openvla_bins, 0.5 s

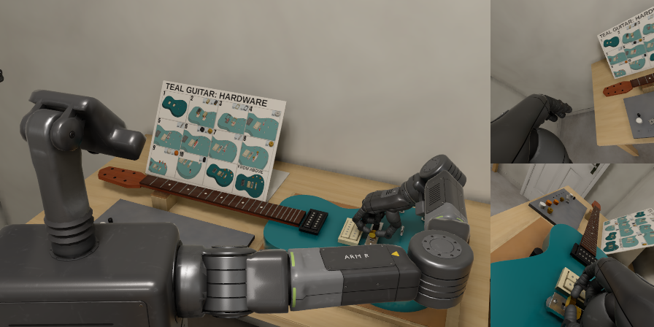R 296 167 1156, -8 84 54, -90 -29 32, 3, tips 18 34 106, 18 58 108, 7 45 63, -10 42 56, -22 42 51. L -518 -151 979, 3 86 51, -1 51 -86, 96, tips 15 12 123, 21 -106 124, 4 -106 125, -13 -107 122, -28 -104 102. Base. Camera 817, -2 -86 -51

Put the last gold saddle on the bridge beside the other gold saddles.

128 133 130 125 130 135 0 128 128 128 128 128 128 128 128 128 128 128 128 128 128 128 128 128 128 128 128 128 255 128 128 128 128 128 128 128 128 128 128 128 128 128 128 128 128 128 128
